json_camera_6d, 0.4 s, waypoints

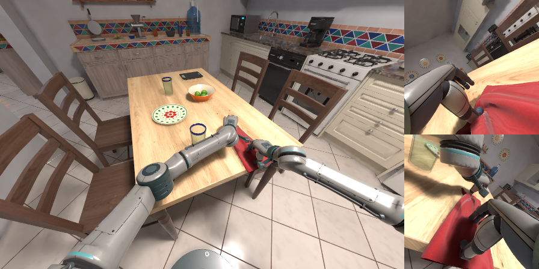R 242 98 655, -7 54 84, -22 -83 51, 53, tips 15 12 118, 21 80 123, 4 80 123, -13 80 120, -27 82 106. L 179 -48 791, 15 22 96, -21 96 -18, 56, tips 15 -9 118, 21 -80 123, 3 -80 123, -13 -81 120, -28 -82 106. Camera 540, 0 -73 -69
{"right": {"position": [0.242, 0.098, 0.655], "rotation": [-0.973, 0.149, -0.177, -0.220, -0.830, 0.513], "gripper": 0.053, "thumb": [0.015, 0.012, 0.118], "index": [0.021, 0.080, 0.123], "middle": [0.004, 0.080, 0.123], "ring": [-0.013, 0.080, 0.120], "little": [-0.027, 0.082, 0.106]}, "left": {"position": [0.179, -0.048, 0.791], "rotation": [0.966, 0.175, -0.190, -0.210, 0.960, -0.183], "gripper": 0.056, "thumb": [0.015, -0.009, 0.118], "index": [0.021, -0.080, 0.123], "middle": [0.003, -0.080, 0.123], "ring": [-0.013, -0.081, 0.120], "little": [-0.028, -0.082, 0.106]}}

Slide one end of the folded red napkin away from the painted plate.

{"right": {"position": [0.245, 0.101, 0.658], "rotation": [-0.971, 0.152, -0.185, -0.228, -0.827, 0.513], "gripper": 0.062, "thumb": [0.012, 0.002, 0.119], "index": [0.021, 0.080, 0.123], "middle": [0.004, 0.080, 0.123], "ring": [-0.013, 0.081, 0.120], "little": [-0.028, 0.082, 0.106]}, "left": {"position": [0.184, -0.059, 0.781], "rotation": [0.959, 0.190, -0.209, -0.247, 0.923, -0.297], "gripper": 0.064, "thumb": [0.014, 0.000, 0.119], "index": [0.021, -0.080, 0.123], "middle": [0.004, -0.080, 0.123], "ring": [-0.013, -0.080, 0.120], "little": [-0.028, -0.082, 0.106]}}
